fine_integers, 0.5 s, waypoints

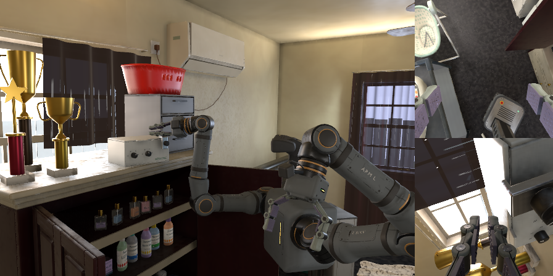R 559 -289 651, 86 -48 -16, 3 36 -93, 11. L 304 464 479, 39 20 -90, 48 -88 2, 106. Camera 604 1057 762, -20 -97 -11, -98 20 1
55904,-28862,65131,-6776,17821,-12488,1128,30369,46359,47902,-28794,-7460,-6628,10600

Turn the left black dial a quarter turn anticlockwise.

50395,-25332,61556,-7971,15414,-12965,881,30334,46373,47907,-28790,-7463,-6642,10600
